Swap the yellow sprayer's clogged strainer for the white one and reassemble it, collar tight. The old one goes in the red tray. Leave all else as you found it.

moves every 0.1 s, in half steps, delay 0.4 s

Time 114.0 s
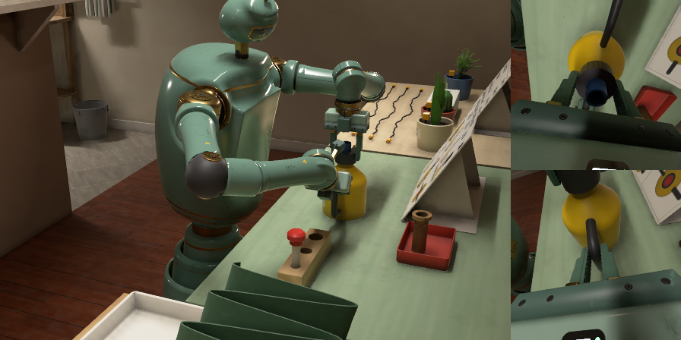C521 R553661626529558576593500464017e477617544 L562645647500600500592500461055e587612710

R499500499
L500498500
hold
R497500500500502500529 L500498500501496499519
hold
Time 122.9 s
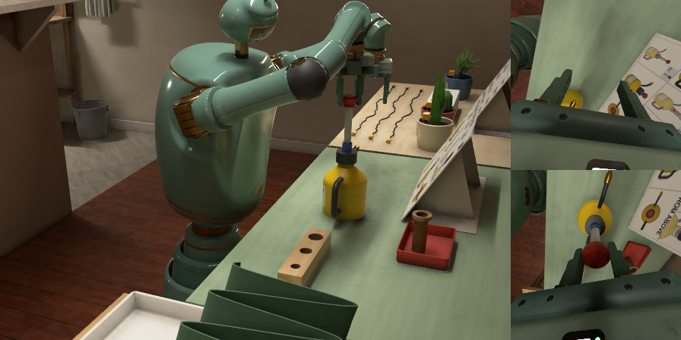C521 R563611647501600500599499513038e530578586 L588623709500600500599500487074e576592776

R499564499e511550494
R497558500
R499542501
R499524501
R497508500
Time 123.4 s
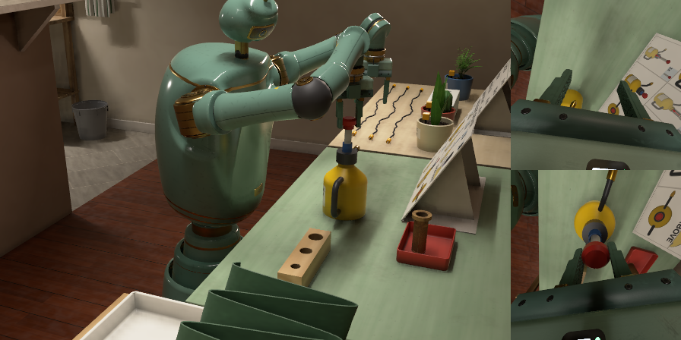C521 R563630647501600500599499513038e532590583 L588623709500600500599500487074e576592776

R499502499
hold
hold
R499500501500500500520
hold
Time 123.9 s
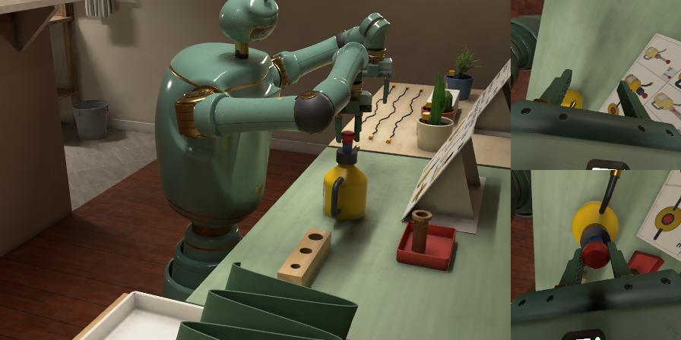C521 R563635647501600500599499513038e533595582 L588623709500600500599500487074e576592776

hold
hold
R500494500
R500476500
R497454497
R491432486
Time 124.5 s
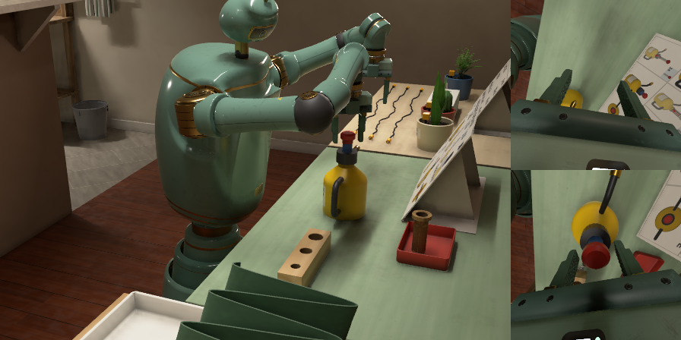C521 R563635647501600500599499513058e533595582 L588623709500600500599500487074e576592776

R486426468500500500505
R474448442
R466476418500500500506e452492437
R460490407e443504429
R461492408e434502430
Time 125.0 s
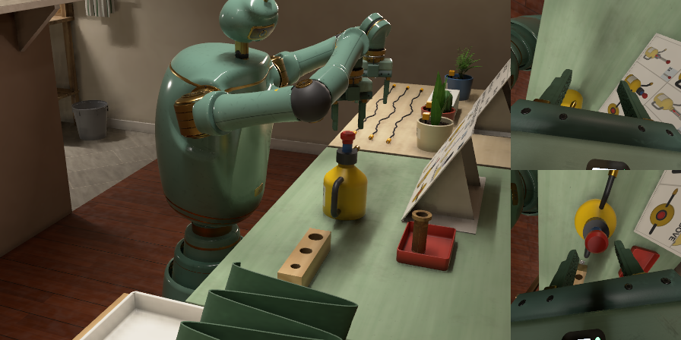C521 R561620642501600500599499513063e529586581 L588623709500600500599500487074e576592776

R468494425e442502445
R476496443
R487498469
R495500490499500501503
hold
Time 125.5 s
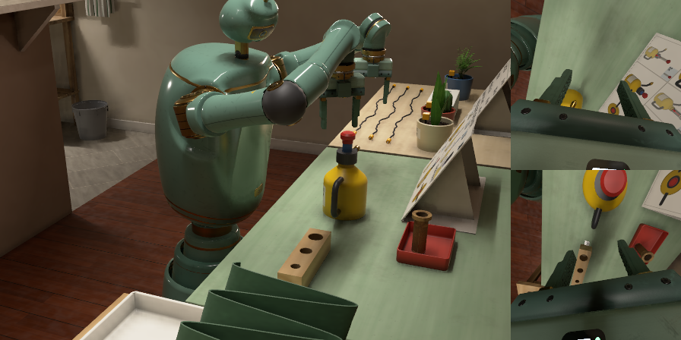C521 R552617619501600501599498513068e514585563 L588623709500600500599500487074e576592776

hold
hold
hold
hold
hold
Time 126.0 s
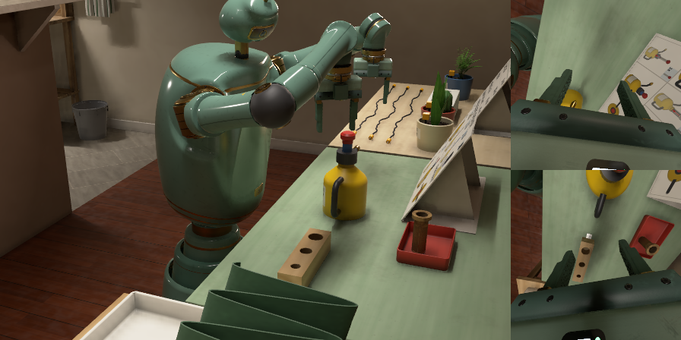C521 R551617617501600500599499513071e510585560 L588623709500600500599500487074e576592776

hold
hold
hold
hold
hold
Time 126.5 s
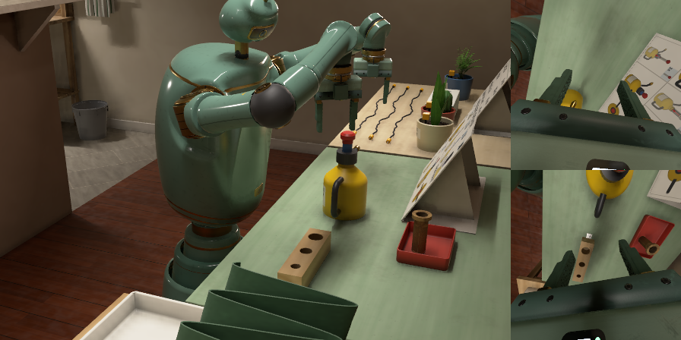C521 R551617617501600500599499513071e510585561 L588623709500600500599500487074e576592776

hold
hold
hold
hold
hold
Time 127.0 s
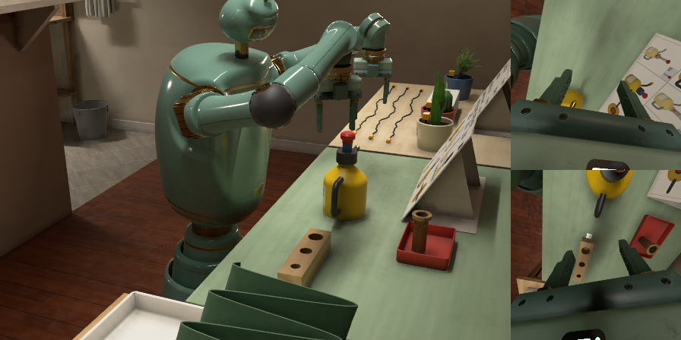C521 R551617617501600500599499513071e510585561 L588623709500600500599500487074e576592776

done
